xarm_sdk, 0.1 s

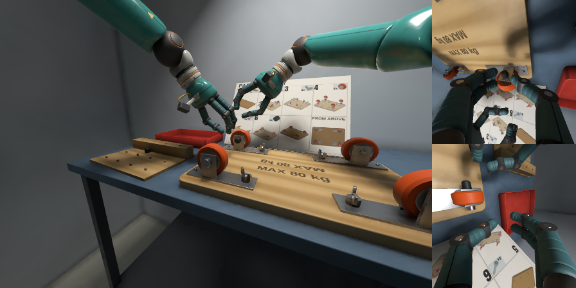R 710 -11 146, 13 71 -70, 24 66 71, 22, tips 0 -20 146, 12 18 147, -12 19 147. L 609 40 98, 24 -55 -80, 63 71 -30, 21, tips 0 20 146, 12 -18 147, -12 -19 147. Base. Camera 191 12 158, 96 12 -25, 13 -99 0
right.set_servo_cartesian([710.3, -10.7, 146.2, 134.2, -4.7, 165.1])
right.set_gripper_position(147)
right.move_thumb(0.0, -20.2, 145.6)
right.move_index(11.5, 18.4, 146.7)
right.move_middle(-11.5, 19.1, 146.5)
left.set_servo_cartesian([609.1, 40.3, 97.5, -159.5, 31.0, 149.4])
left.set_gripper_position(144)
left.move_thumb(0.0, 19.7, 145.6)
left.move_index(11.5, -18.5, 146.6)
left.move_middle(-11.5, -18.9, 146.7)
base.move(0.0, 0.0, 0.0)

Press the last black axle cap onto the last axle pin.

right.set_servo_cartesian([710.3, -11.0, 146.5, 134.2, -4.8, 165.1])
right.set_gripper_position(148)
right.move_thumb(0.0, -20.7, 145.3)
right.move_index(11.5, 18.7, 146.8)
right.move_middle(-11.5, 19.7, 146.3)
left.set_servo_cartesian([610.4, 67.1, 99.0, -171.1, 32.0, 131.0])
left.move_thumb(0.0, 20.1, 145.6)
left.move_index(11.5, -17.9, 146.7)
left.move_middle(-11.5, -18.8, 146.8)
base.move(0.0, 0.1, 0.0)
